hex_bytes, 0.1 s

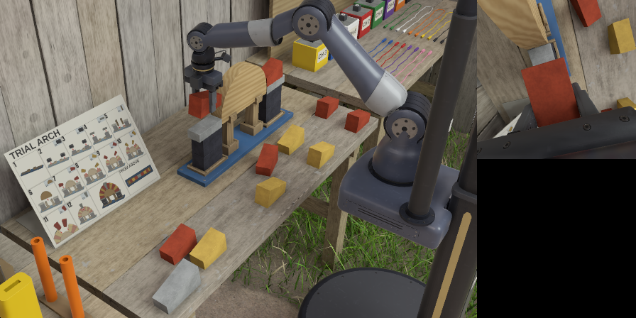R -96 933 1556, 1 100 0, 81 -1 -59, 50. Base. Camera 1197, 0 59 81, 100 -1 0

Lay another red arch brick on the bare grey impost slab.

82D7CC89A800800800A0D800800800
